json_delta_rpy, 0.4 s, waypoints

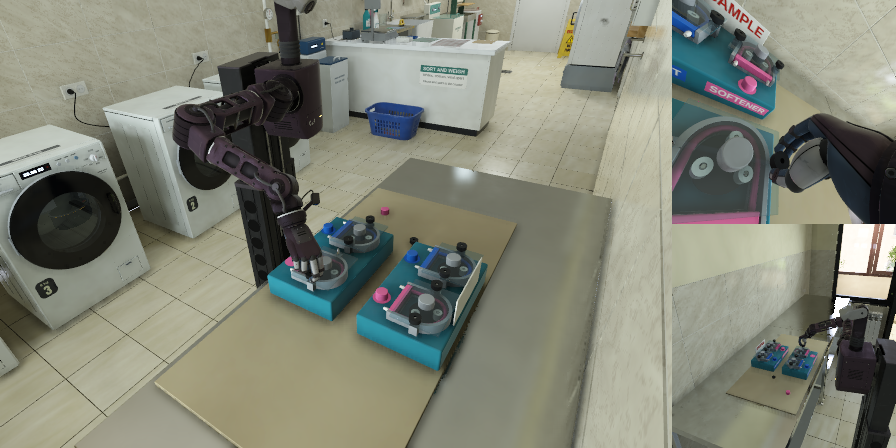R 369 -558 115, -3 -3 -100, 81 -59 -1, 18, tips 11 24 104, 20 54 105, 5 54 105, -9 36 47, -18 35 43. Base. Camera 718 -1154 691, -36 76 -55, 92 40 -5

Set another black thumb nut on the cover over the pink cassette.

{"arm": {"position": {"x": 0.8, "y": 0.6, "z": 0.0}, "rotation": {"roll": -0.3, "pitch": 0.0, "yaw": -3.9}, "grip": 0.34, "thumb": {"thumb_x": 0.8, "thumb_y": -5.6, "thumb_z": 0.3}, "index": {"index_x": 0.2, "index_y": 5.8, "index_z": 0.3}, "middle": {"middle_x": 0.1, "middle_y": 4.2, "middle_z": 0.1}, "ring": {"ring_x": -0.2, "ring_y": 0.2, "ring_z": -0.4}, "little": {"little_x": 0.4, "little_y": -0.2, "little_z": 0.5}}}
